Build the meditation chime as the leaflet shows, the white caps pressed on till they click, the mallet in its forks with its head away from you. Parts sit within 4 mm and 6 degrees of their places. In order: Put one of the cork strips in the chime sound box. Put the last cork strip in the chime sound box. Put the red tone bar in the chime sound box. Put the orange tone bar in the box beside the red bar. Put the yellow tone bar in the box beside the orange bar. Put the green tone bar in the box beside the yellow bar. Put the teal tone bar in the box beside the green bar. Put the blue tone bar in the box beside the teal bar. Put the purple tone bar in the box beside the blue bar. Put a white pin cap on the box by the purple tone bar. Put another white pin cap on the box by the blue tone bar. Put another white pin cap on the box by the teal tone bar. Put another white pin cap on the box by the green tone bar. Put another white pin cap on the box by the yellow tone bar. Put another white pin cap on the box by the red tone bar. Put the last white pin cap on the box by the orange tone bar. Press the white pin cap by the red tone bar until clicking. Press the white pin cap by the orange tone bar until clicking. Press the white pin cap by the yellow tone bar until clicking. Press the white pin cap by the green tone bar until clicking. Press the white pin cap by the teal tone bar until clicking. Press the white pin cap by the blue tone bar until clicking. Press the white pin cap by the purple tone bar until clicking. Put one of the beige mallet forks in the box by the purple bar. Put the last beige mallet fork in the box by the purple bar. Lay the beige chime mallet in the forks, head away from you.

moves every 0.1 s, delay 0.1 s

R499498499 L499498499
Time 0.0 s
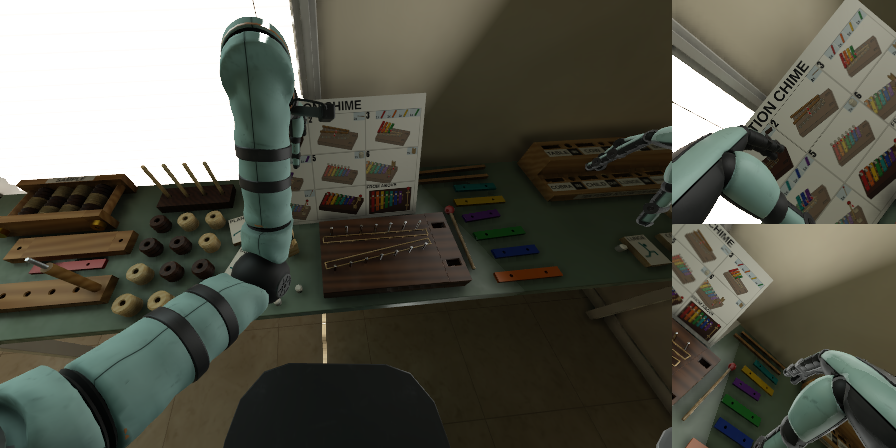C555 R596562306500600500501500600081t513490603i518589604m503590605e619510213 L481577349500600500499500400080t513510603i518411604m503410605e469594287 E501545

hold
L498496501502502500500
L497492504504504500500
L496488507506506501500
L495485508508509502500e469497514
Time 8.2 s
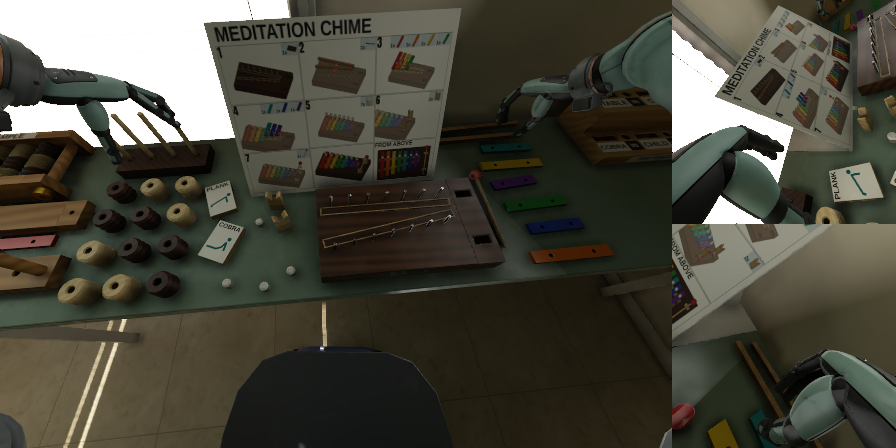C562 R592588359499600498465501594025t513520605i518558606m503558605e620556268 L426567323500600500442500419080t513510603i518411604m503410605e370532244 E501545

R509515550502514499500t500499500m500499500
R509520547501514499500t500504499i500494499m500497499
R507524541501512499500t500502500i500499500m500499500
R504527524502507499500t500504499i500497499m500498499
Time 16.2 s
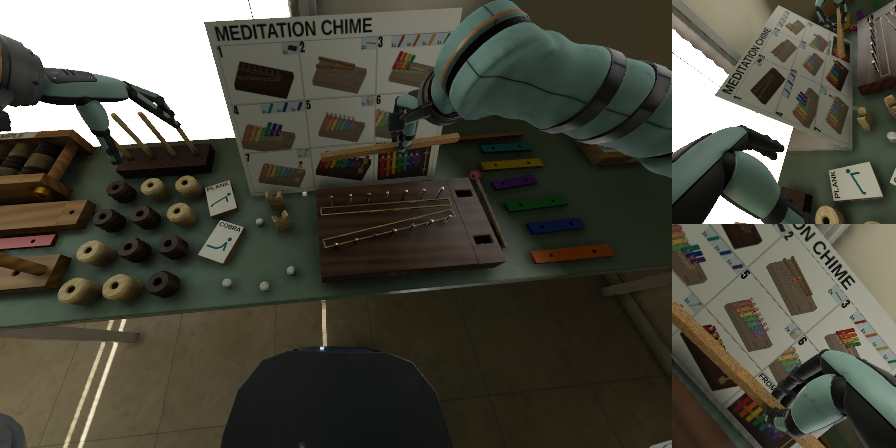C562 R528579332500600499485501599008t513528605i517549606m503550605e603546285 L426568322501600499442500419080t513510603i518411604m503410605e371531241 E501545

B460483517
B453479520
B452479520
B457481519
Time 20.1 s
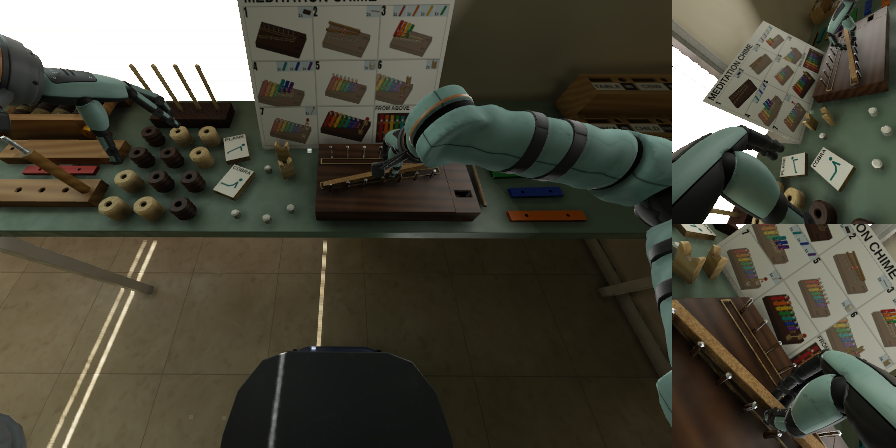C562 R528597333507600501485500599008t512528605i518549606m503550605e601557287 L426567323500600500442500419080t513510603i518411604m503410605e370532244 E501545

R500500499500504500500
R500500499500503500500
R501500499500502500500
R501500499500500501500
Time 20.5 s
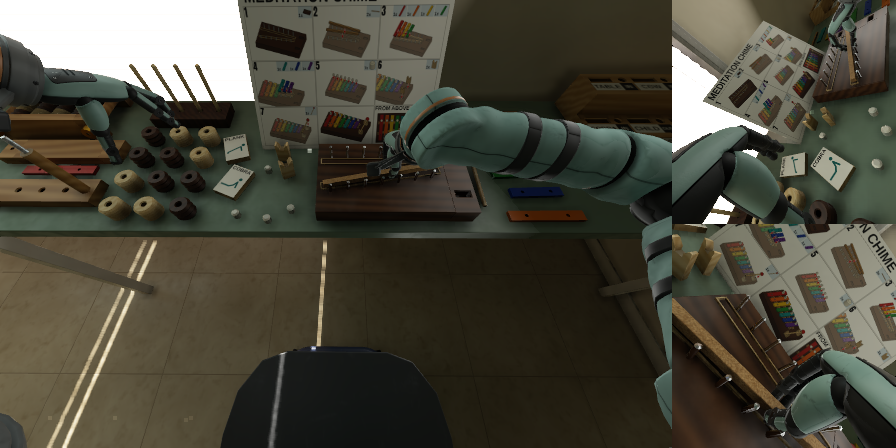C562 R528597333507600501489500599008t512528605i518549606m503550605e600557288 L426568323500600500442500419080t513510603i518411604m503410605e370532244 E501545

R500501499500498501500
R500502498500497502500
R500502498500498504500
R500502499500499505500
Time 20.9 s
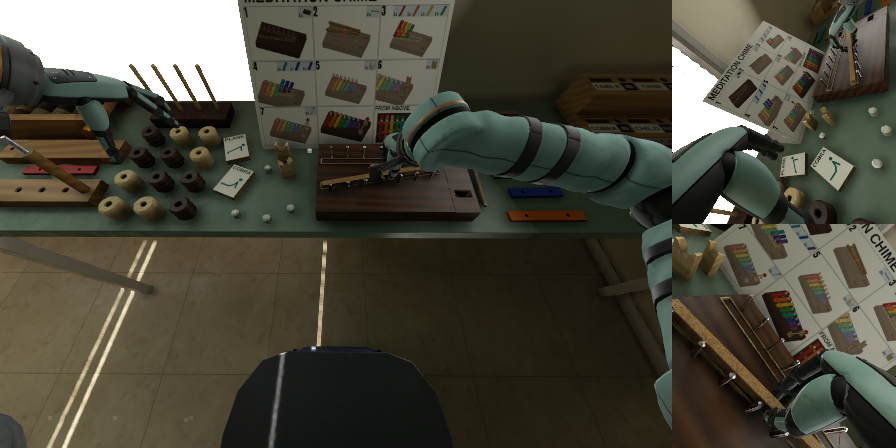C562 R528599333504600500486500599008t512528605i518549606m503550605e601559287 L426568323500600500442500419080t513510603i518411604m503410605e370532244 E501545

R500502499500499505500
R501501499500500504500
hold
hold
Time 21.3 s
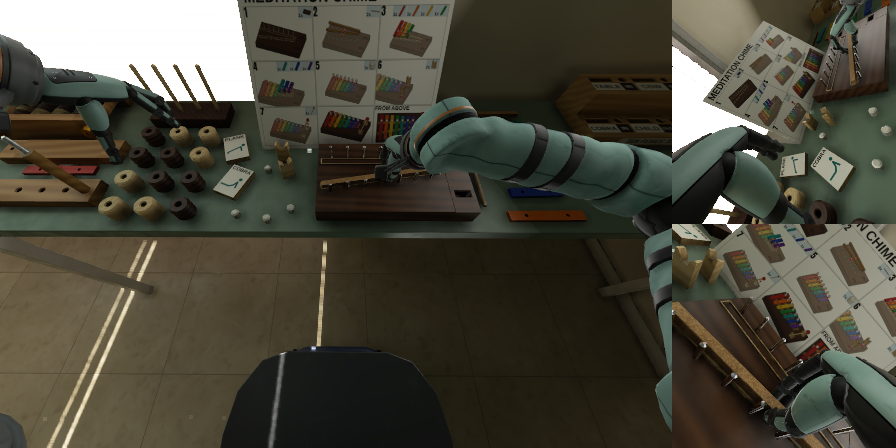C562 R527600333498600500485499599008t512528605i518549606m503550605e603560285 L426568323500600500442500419080t513510603i518411604m503410605e370532244 E501545

Rt501505499i500497499m500499500
Rt500502500i500499500
Rt500499500i500501500m500501500
Rt500499500i500501500m500502500
Rt500498500i500502500m500502500
R500499499t500497500i500503500m500503500
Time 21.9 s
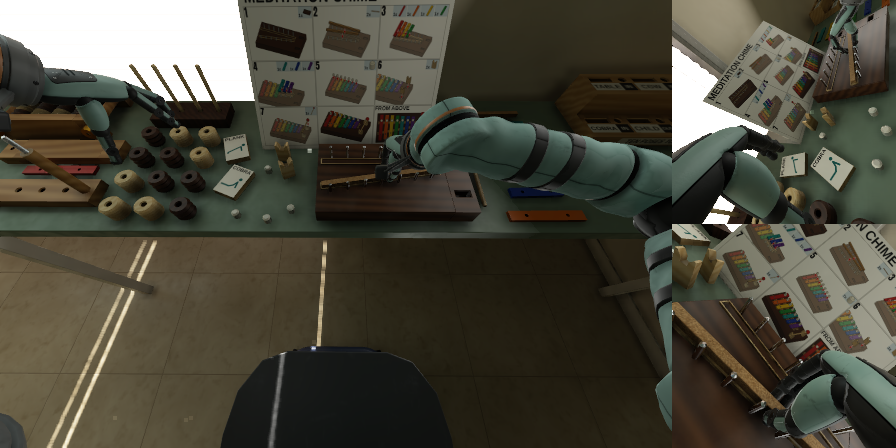C562 R528600333498600500485499599012t512527605i518551606m503552605e603560285 L426568323500600500442500419080t513510603i518411604m503410605e370532244 E501545

Rt500495500i500506500m500504500
Rt500496500i500504500m500503500
Rt500499500
hold
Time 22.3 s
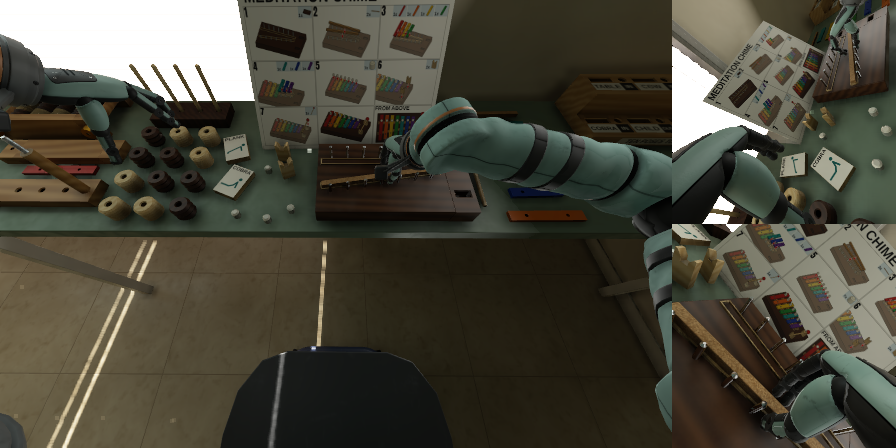C562 R527600333498600500485499599019t512523605i518555606m503555605e603561285 L426567323500600500442500419080t513510603i518411604m503410605e370532244 E501545

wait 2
R501495499t500498500i500502500m500502500
R501491499
R501488499m500502500
R500485499499500500500
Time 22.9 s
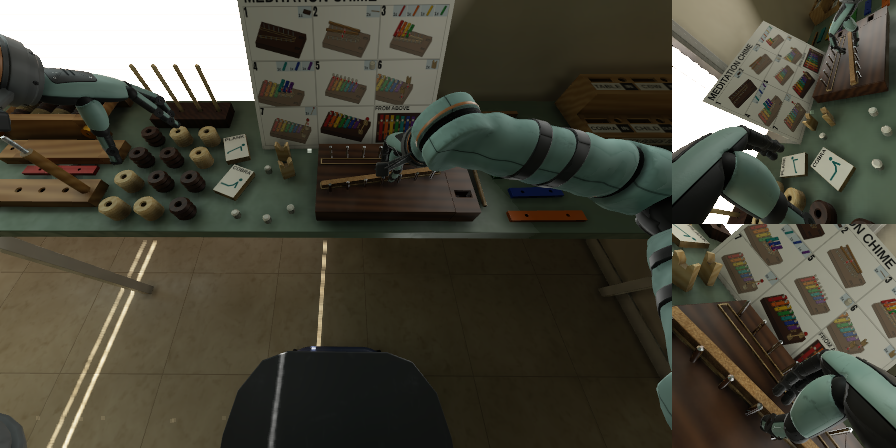C562 R528597333498600500485499599023t512522605i518557606m503557605e603559286 L426567323500600500442500419080t513510603i518411604m503410605e370532244 E501545

R500483499
R502483499
R510483500
R520482502500501500500
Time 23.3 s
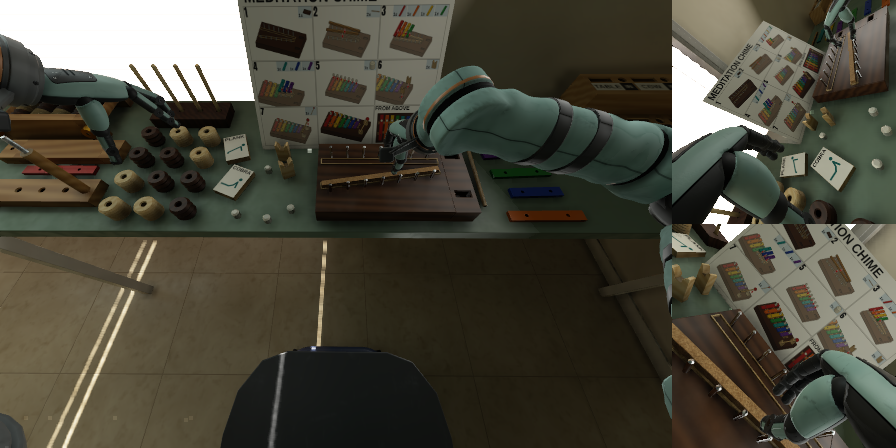C562 R529590333499600500485500599023t512522605i518557606m503557605e604554285 L426568323501600500442500419080t513510603i518411604m503410605e370532244 E501545

R533483505500503500500
R543485507500505499500
R546487508500505499500
R546488508501505499500
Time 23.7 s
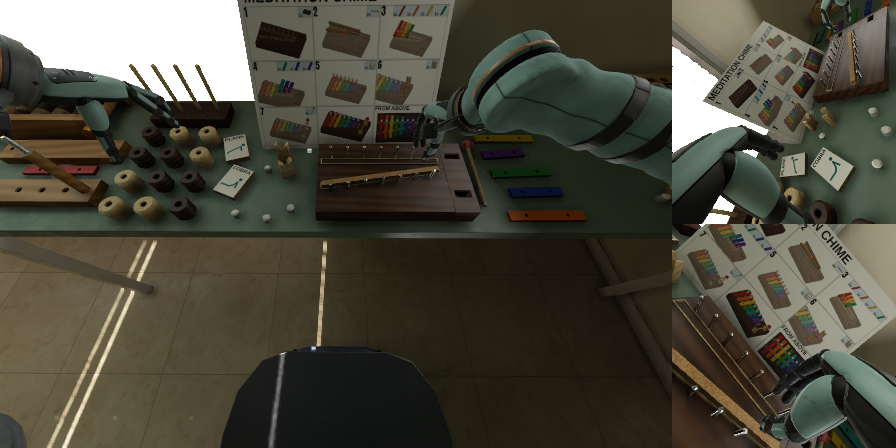C562 R546584336499600500491500600023t512522605i518557606m503557605e614549277 L426567323500600500442500419080t513510603i518411604m503410605e370532244 E501545

R545491508501505499500
R542495507500504500500
R529504504500503500500
R515512502500503499500
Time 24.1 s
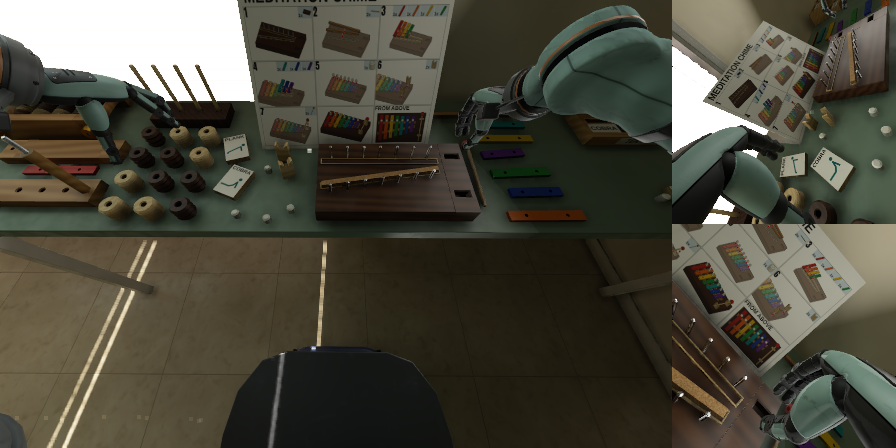C562 R563583339499600500497500600023t512522605i518557606m503557605e621547268 L426567323500600500442500419080t513510603i518411604m503410605e370532245 E501545

R506509501
R501502499
hold
hold
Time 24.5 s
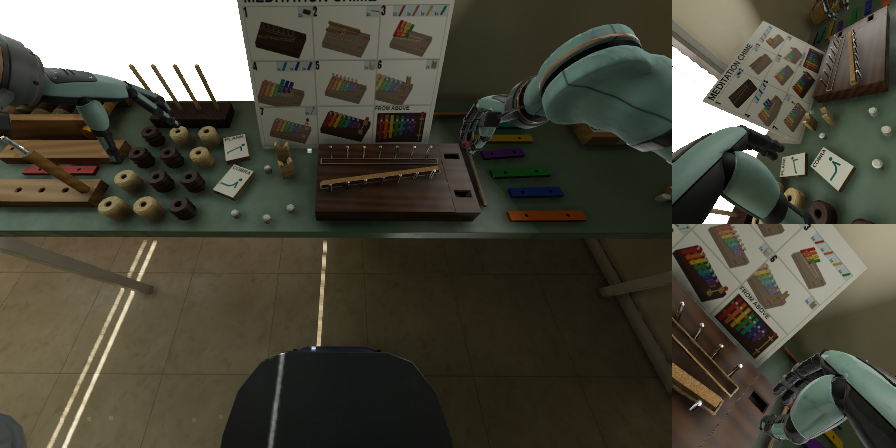C562 R565585340500600500499500600023t512522605i518557606m503557605e622547267 L426567323500600500442500419080t513510603i518411604m503410605e370532244 E501545

hold
hold
B504500500
B516500501
B529499501
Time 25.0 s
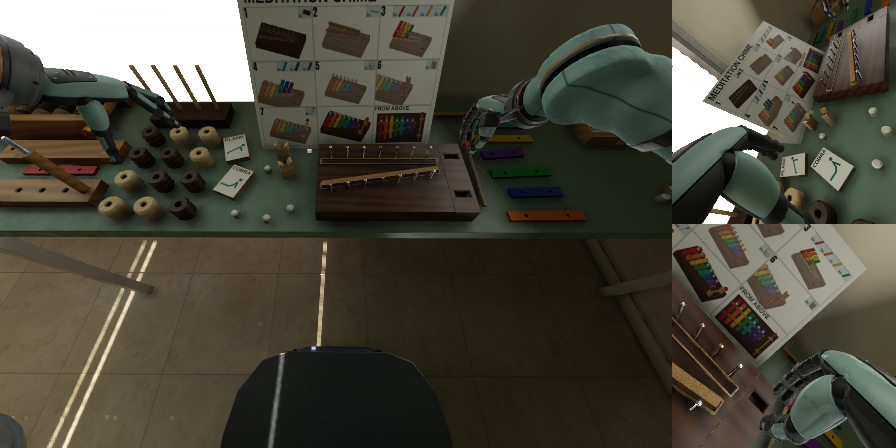C561 R565585340500600500499500600023t512522605i518557606m503557605e622548270 L426567323500600500442501419080t513510603i518411604m503410605e370532247 E501545

B537499501
B535499501
B524499501
hold
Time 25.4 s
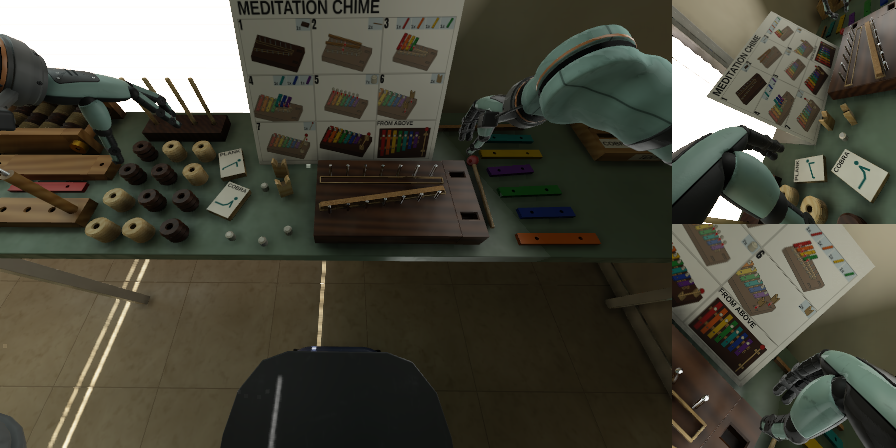C562 R565586339500600499499501600023t512522605i518557606m503557605e622547266 L426568322500600499442499419080t513510603i518411604m503410605e370531243 E501545

hold
hold
hold
hold
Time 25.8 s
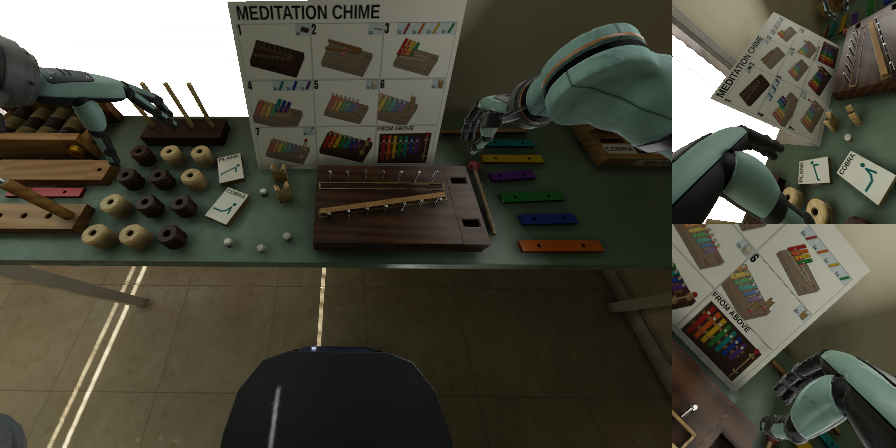C561 R565585340500600501499499600023t512522605i518557606m503557605e622548269 L426567323500600501442501419080t513510603i518411604m503410605e370532246 E501545

hold
hold
hold
hold
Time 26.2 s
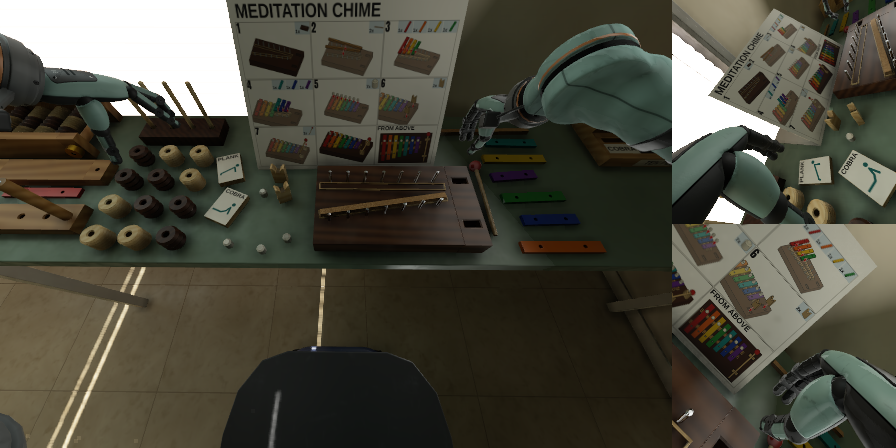C562 R565585339500600500499500600023t512522605i518557606m503557605e622547267 L426567322500600500442500419080t513510603i518411604m503410605e370531244 E501545

hold
R507502511
R515504523
R521506530
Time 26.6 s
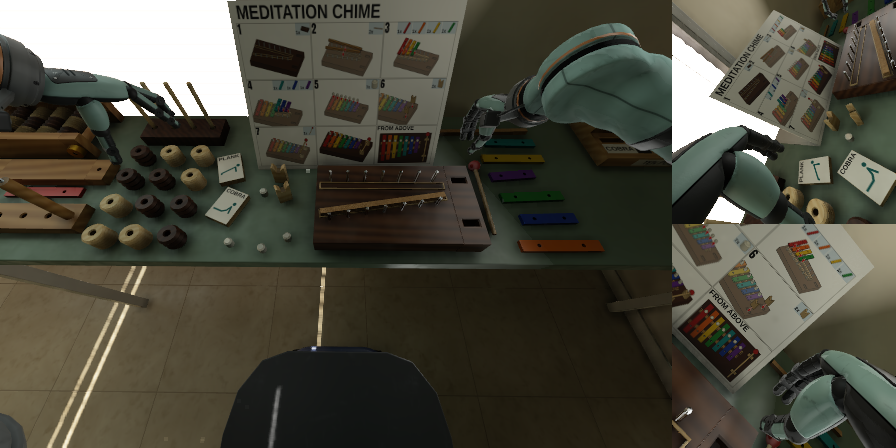C562 R568586345500600500499500600023t512522605i518557606m503557605e621549268 L426568323500600500442500419080t513510603i518411604m503410605e370532245 E501545

R525507535
R526508537
R526508538
R526509538
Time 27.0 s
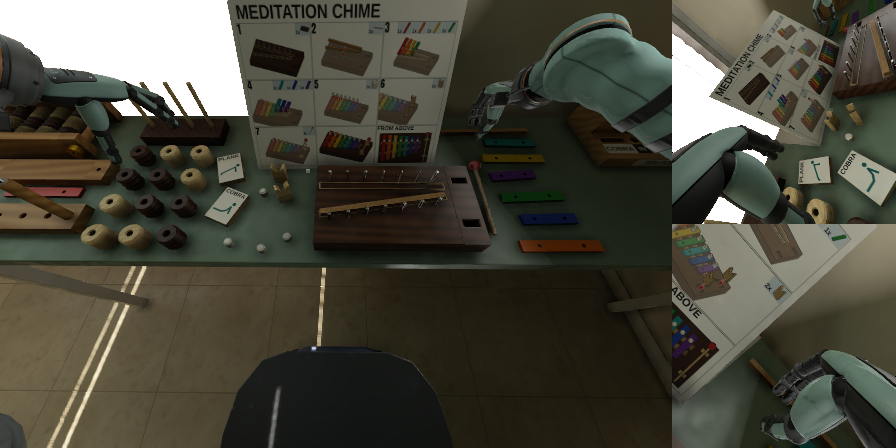C562 R577590359500600499499501600023t512522605i518557606m503557605e616554274 L426567323500600500442500419080t513510603i518411604m503410605e370532244 E501545

R525511537
R522517533
R518523526
R511524514
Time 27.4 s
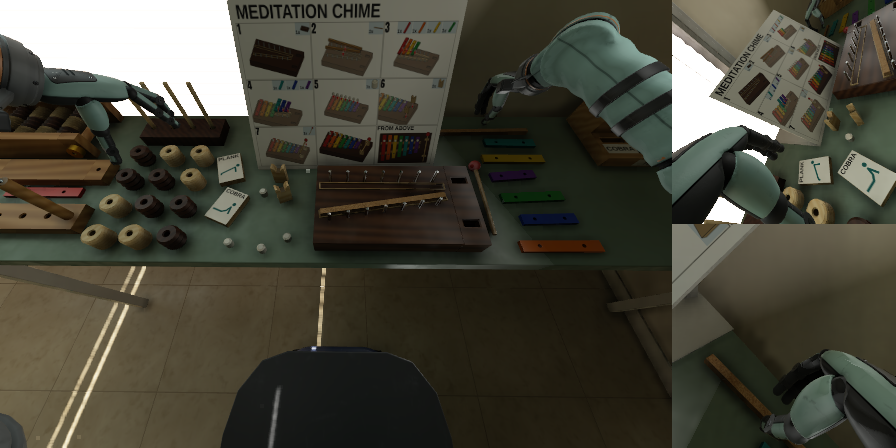C562 R588597375500600499499501600023t512522605i518557606m503557605e608559281 L426567323500600500442500419080t513510603i518411604m503410605e370532244 E501545

R504521504
R501511499
R500502499
hold
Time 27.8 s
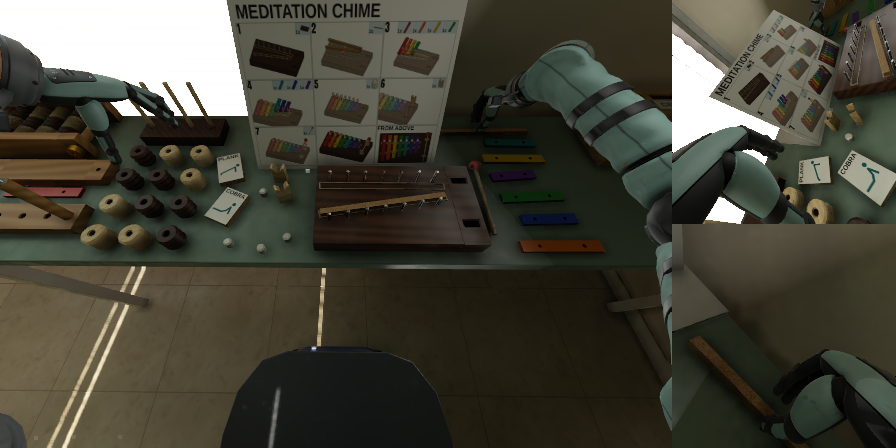C562 R590605377500600500499500600023t512522605i518557606m503557605e607562282 L426567322500600500442500419080t513510603i518411604m503410605e370531244 E501545

hold
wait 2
R499498498
hold
hold
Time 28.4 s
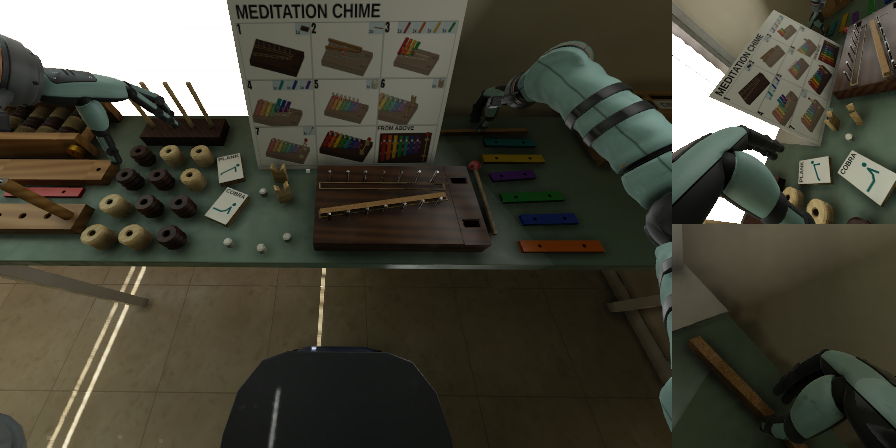C562 R589605377500600500499500600023t512522605i518557606m503557605e607562282 L426567323500600500442500419080t513510603i518411604m503410605e370532244 E501545

hold
R500505499
R500511500500499501500
R500511500
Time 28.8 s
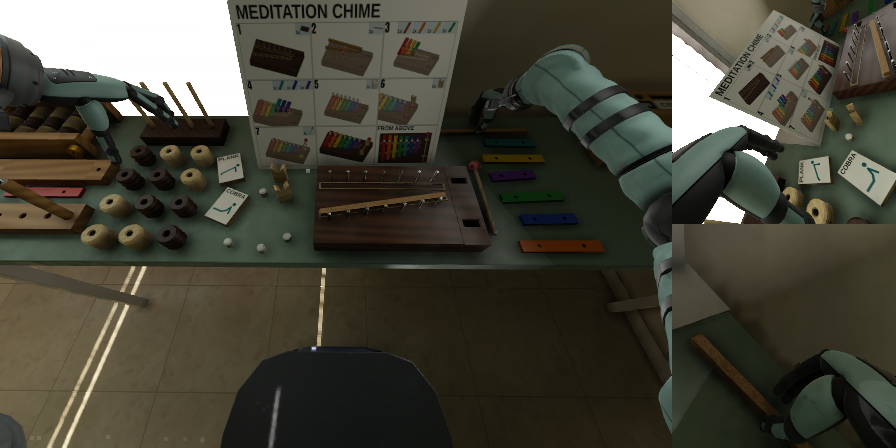C562 R589608378499600500498500600023t512522605i518557606m503557605e606563282 L426567323500600500442500419080t513510603i518411604m503410605e370532244 E501545

R500507499
R500503498
hold
hold
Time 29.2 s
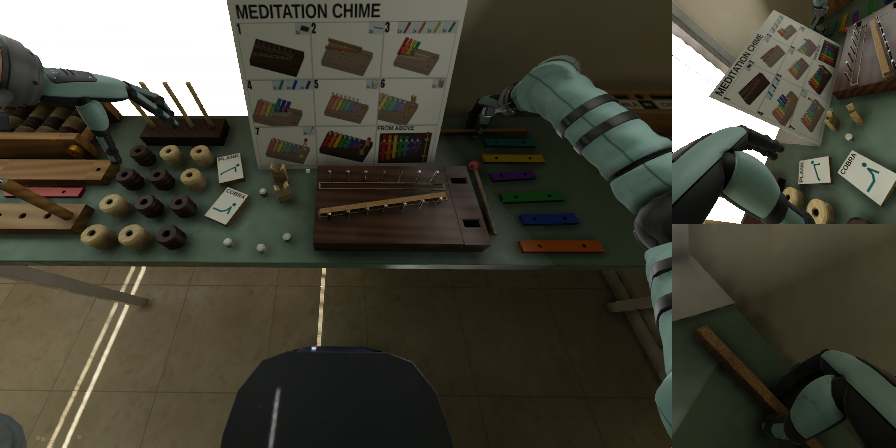C562 R589610378499600500498500600023t512522605i518557606m503557605e606564282 L426567323500600500442500419080t513510603i518411604m503410605e370532244 E501545

hold
Rt501505500i500494500m500497500
Rt501507500i500492500m500495500
Ri500492500m500495500
Rt500506500i500492499m500494500
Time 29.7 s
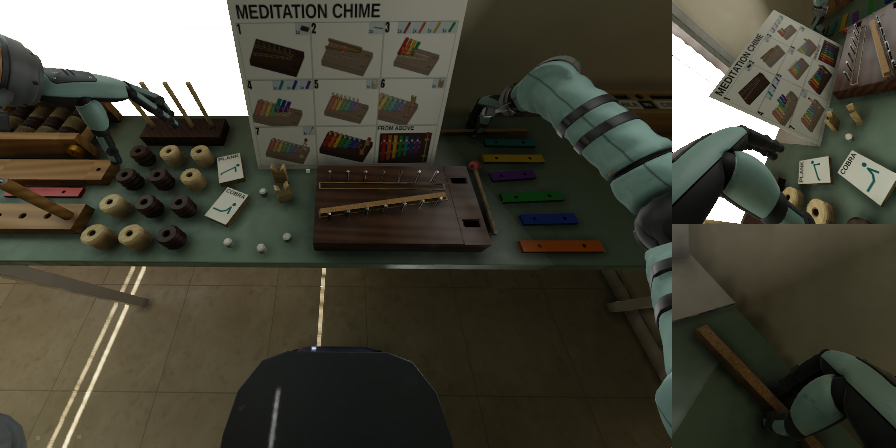C562 R589610378499600500498500600013t513527605i518551606m503553606e606564282 L426567323500600500442500419080t513510603i518411604m503410605e370532244 E501545

Rt500506499i500492499m500494499
Rt500501499i500497499m500494500
Rm500495500
Rt500507498i499494498m500500499
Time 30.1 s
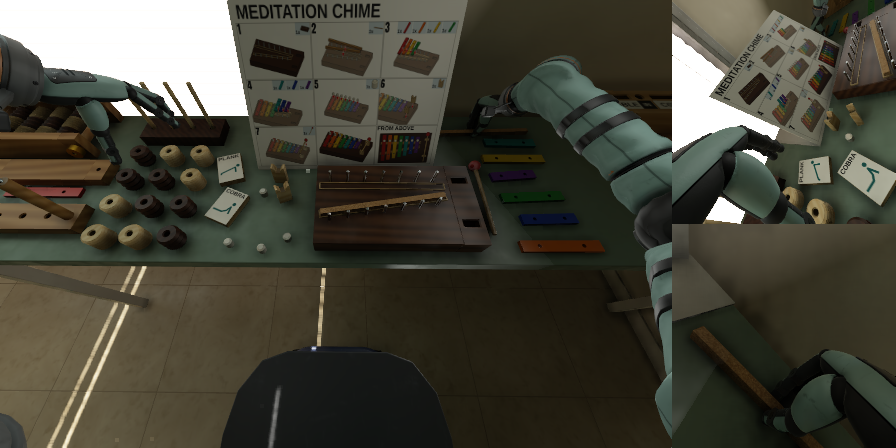C562 R589610378499600500498500600009t513526605i518548606m503548606e606564282 L426567323500600500442500419080t513510603i518411604m503410605e370532244 E501545

Rt501513497i499493498m500500499
hold
Rt501510498m500498499
Ri500492497
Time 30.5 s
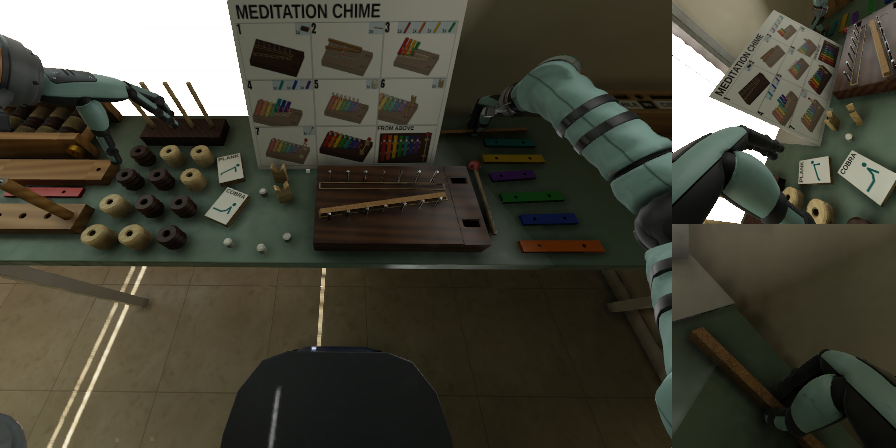C562 R589610378499600500498500600008t513528605i518548606m503550606e606564282 L426567323500600500442500419080t513510603i518411604m503410605e370532244 E501545

hold
hold
R500483499
R500467499
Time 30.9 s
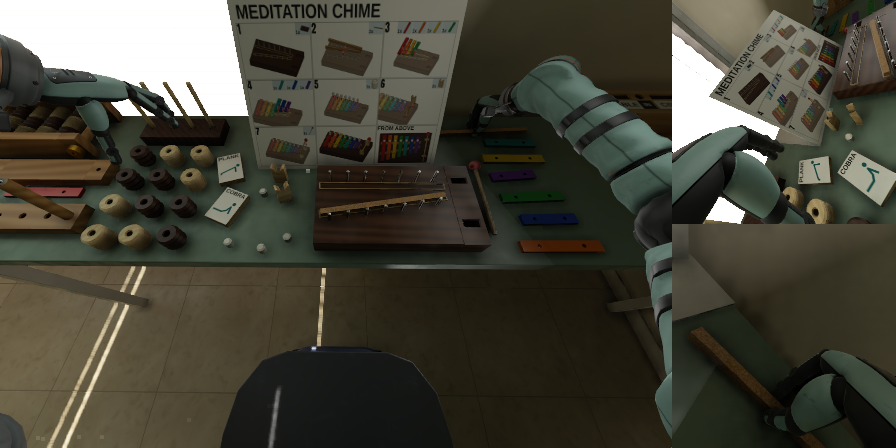C562 R589607378500600500498500600008t512528605i518547606m503549605e606563282 L426567322500600500442500419080t513510603i518411604m503410605e370531244 E501545

R500456498
R500449498
R500447499
R500448499
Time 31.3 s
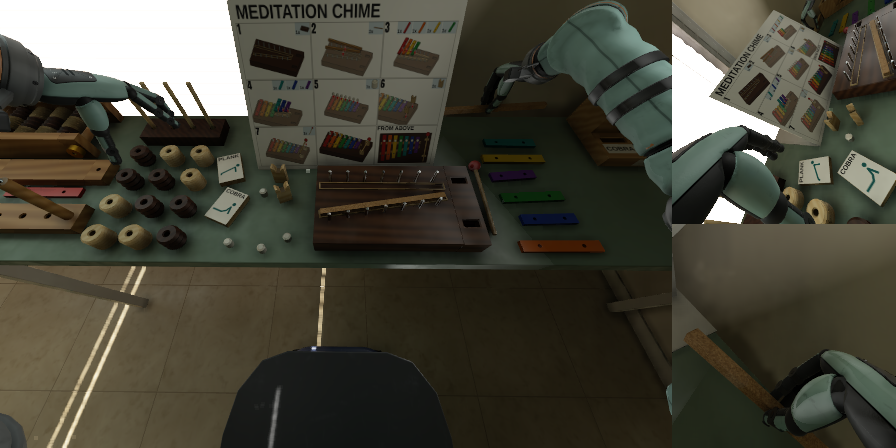C562 R590587378499600500498500600008t512528605i518547606m503549605e607554283 L426567323500600500442500419080t513510603i518411604m503410605e370532244 E501545

R500448499500501500500
R499447498
R496448494e493473505
R490452488
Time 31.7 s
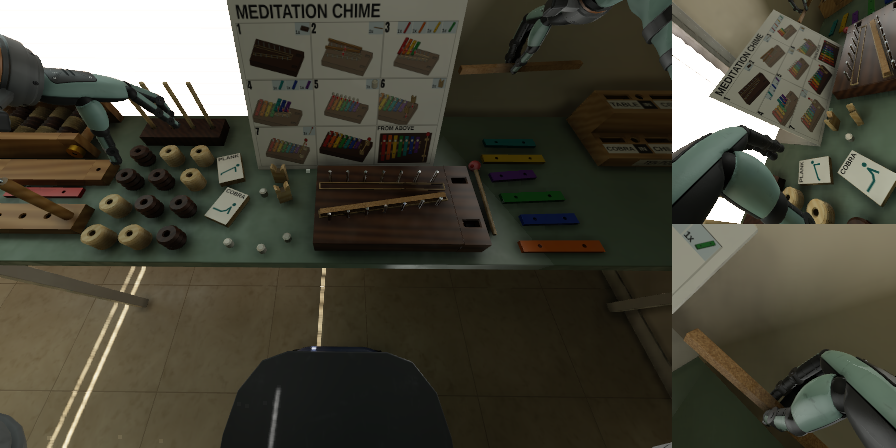C562 R589564377499600500499500600008t512528605i518547606m503549605e605543285 L426567322500600500442500419080t513510603i518411604m503410605e370531244 E501545

R480467477
R472484468
R468500463
R467510463
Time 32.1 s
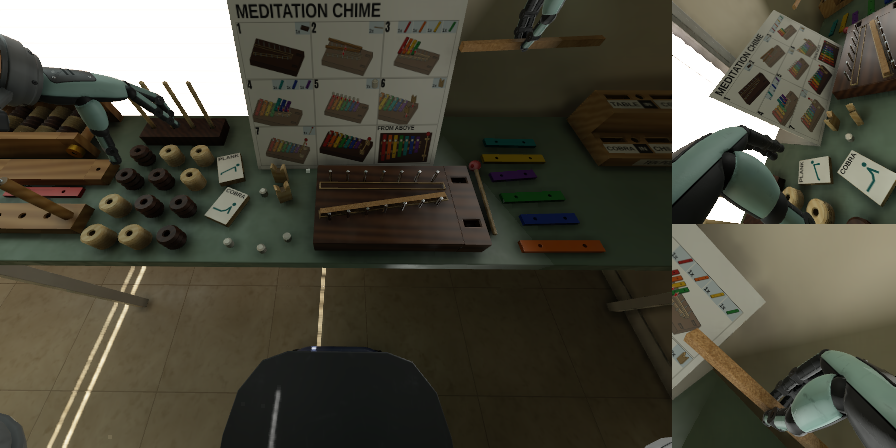C562 R577556365500600501499499600008t512528605i518547606m503549605e611539280 L426567322500600500442500419080t513510603i518411604m503410605e370531244 E501545

R466514463499500500500
R466516463
R465516464
R464516466499500501500
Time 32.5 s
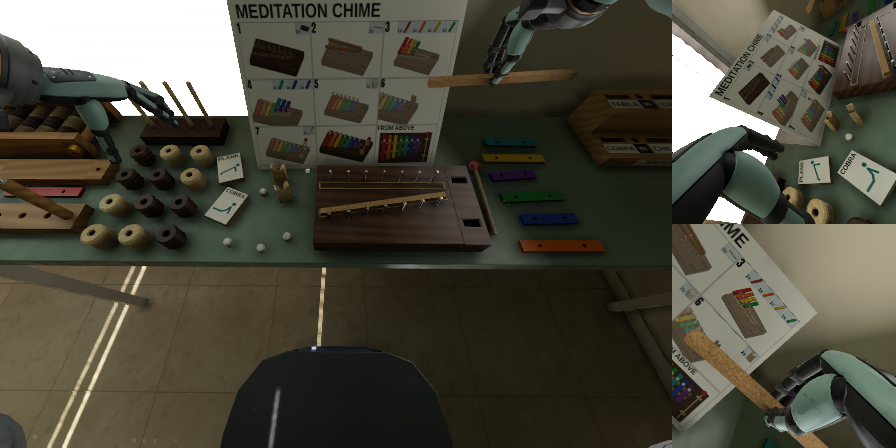C562 R562562349501600501499499600008t512528605i518547606m503549605e615539275 L426567323500600500442500419080t513510603i518411604m503410605e370532244 E501545

R462517468
R460518471t502510497i499494498
R459519476
R457519479499501500500
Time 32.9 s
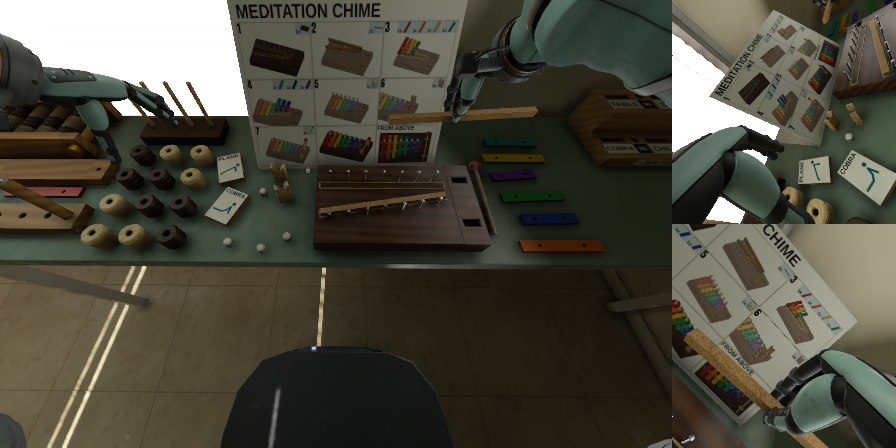C562 R545571337500600500500500600008t513528605i518548606m503549605e611540280 L426567323500600500442500419080t513510603i518411604m503410605e370532244 E501545

R456519480
R456519482
R459522484
R465525485
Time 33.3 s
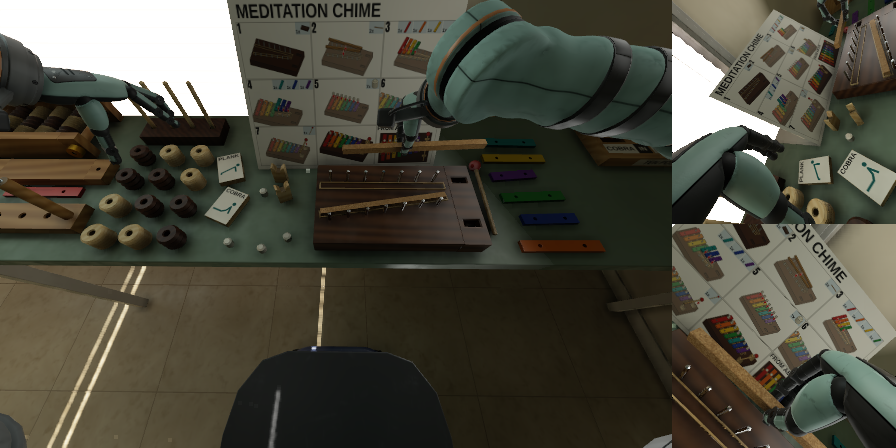C562 R525581329501600500501500600008t513528605i518548606m503549605e598542290 L426567323500600500442500419080t513510603i518411604m503410605e370532244 E501545

R477524490
R490521495
R498513497
hold
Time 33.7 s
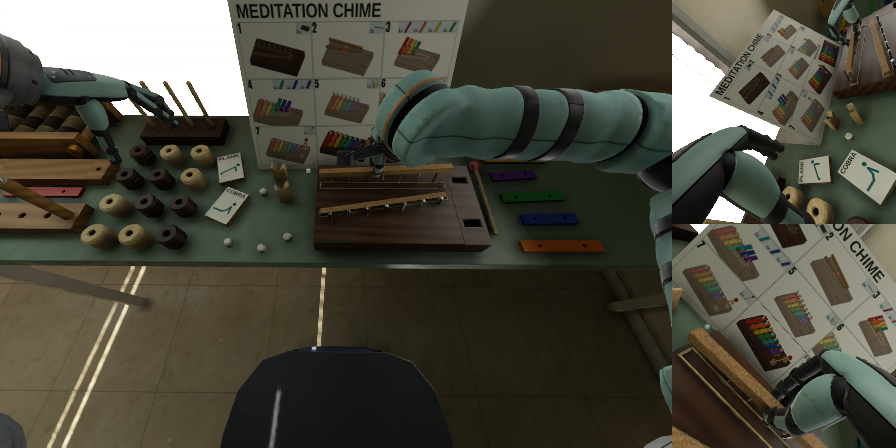C562 R519590326501600500501500600008t513528605i518548606m503549605e593547293 L426567322500600500442500419080t513510603i518411604m503410605e370532244 E501545

hold
hold
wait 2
R502499500
hold
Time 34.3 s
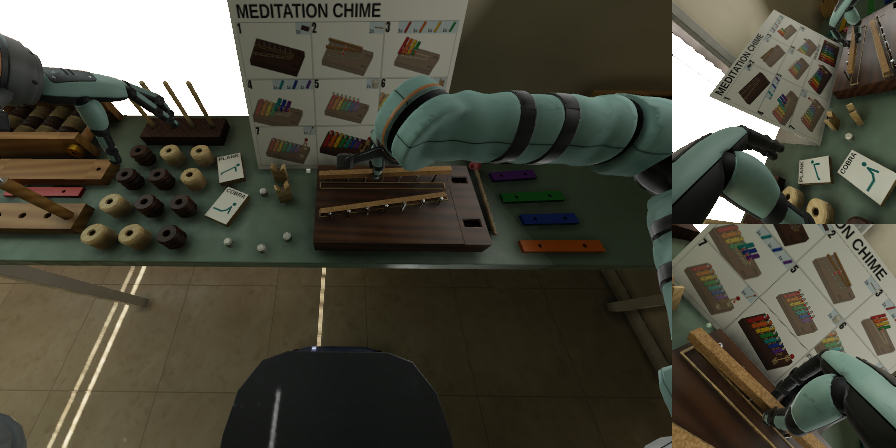C562 R519590327500600500500500600008t513528605i518548606m503549605e593547293 L426567323500600500442500419080t513510603i518411604m503410605e370532244 E501545

hold
hold
R501503499501500498500
R502508499501501495500
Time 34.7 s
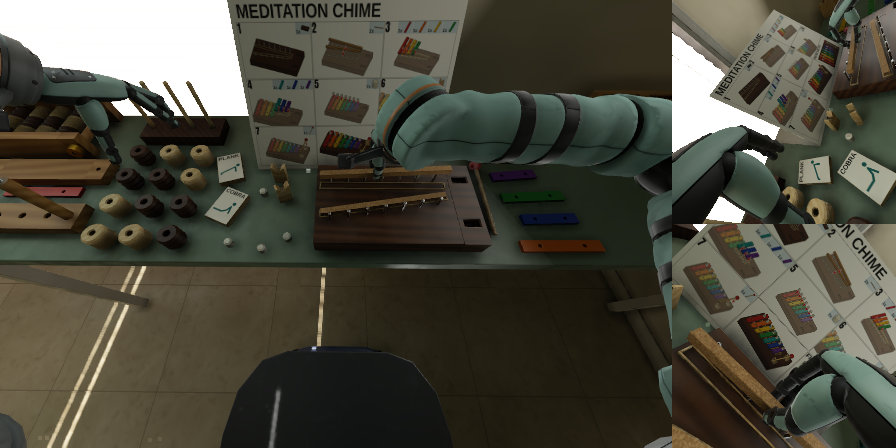C562 R519591327502600500500500600008t513528605i518548606m503549605e593548293 L426567323500600500442500419080t513510603i518411604m503410605e370532244 E501545

R501510499500501494500
R500509499500501495500
R500506499
R501503499
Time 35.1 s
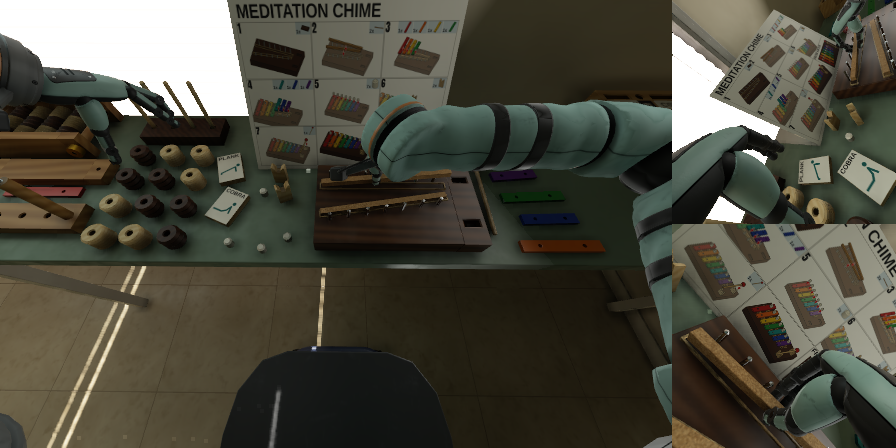C562 R519595327509600500502500600008t513528605i518548606m503549605e590549294 L426567323501600500442500419080t513510603i518411604m503410605e370532244 E501545

R502502499500502500500
R501501499500503500500
R501500499500503500500
R501500499500504500500
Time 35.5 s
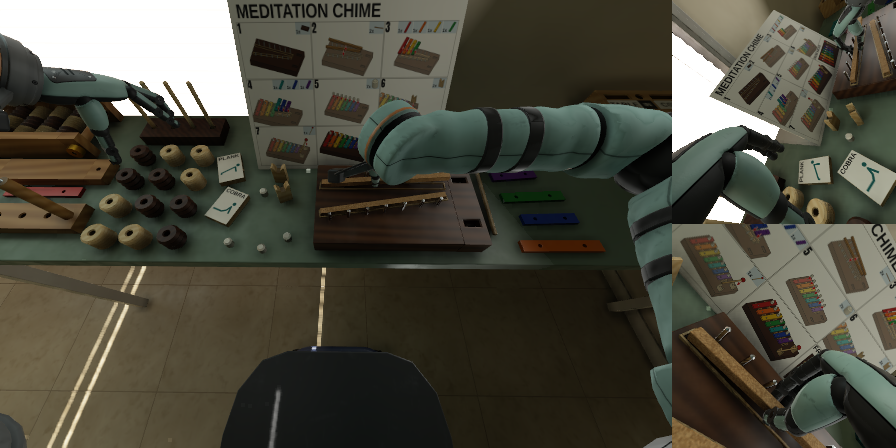C562 R520597327509600500505500600008t513528605i518548606m503549605e589549295 L426567323500600500442500419080t513510603i518411604m503410605e370532244 E501545

R501500499500504500500
R501500499t501508498i500495499
R501501499500500501500
R501502499500498501500
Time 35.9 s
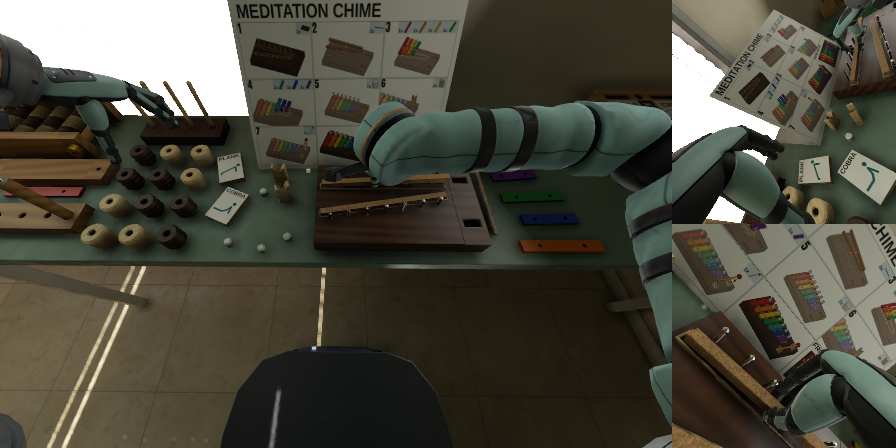C562 R519597327508600499509500600008t512528605i518548606m503550605e589549295 L426567323500600500442500419080t513510603i518411604m503410605e370532244 E501545

R501502499500497502500i499494498
R501502498501498504500
R501502498501499505500
R501502499500500506500
